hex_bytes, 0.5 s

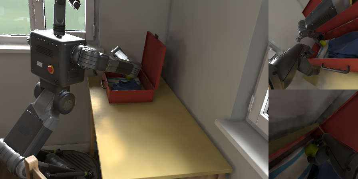R 14 756 1859, 5 100 2, 83 -5 55, 49, tips 15 15 125, 21 79 125, 5 80 126, -13 73 122, -28 75 109. L -183 680 1710, 29 91 31, -61 42 -67, 60, tips 15 -10 124, 21 -84 126, 4 -84 125, -13 -84 122, -28 -87 109. Base. Camera 818, 3 43 90, 100 -8 0

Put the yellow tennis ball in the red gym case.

7FE7FF890800800800A5280380D8008008008007F27F77F980080080080080080080080080080080080061C800800800800800800800800800800800800800800800800800800
